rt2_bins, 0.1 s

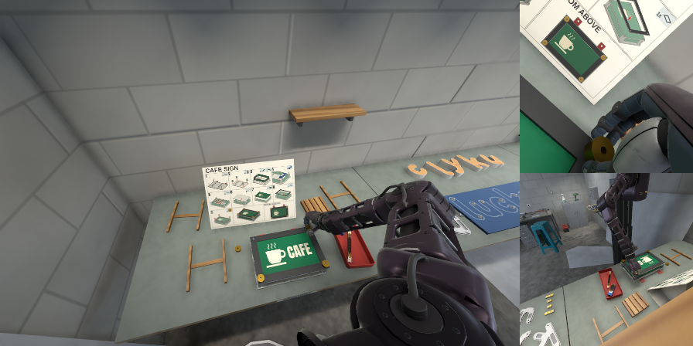R 406 -433 898, 0 0 -100, 97 -24 0, 21, tips 13 22 105, 21 54 107, 5 57 106, -9 34 56, -18 32 50. Base. Head -28 42. Camera 125 -44 1606, 66 -34 -67, -47 -89 0

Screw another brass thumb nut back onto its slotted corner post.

0 128 127 128 128 128 90 242 129 131 127 127 126 127 128 127 127 128 128 128 129 127 127 128 128 128 128 128
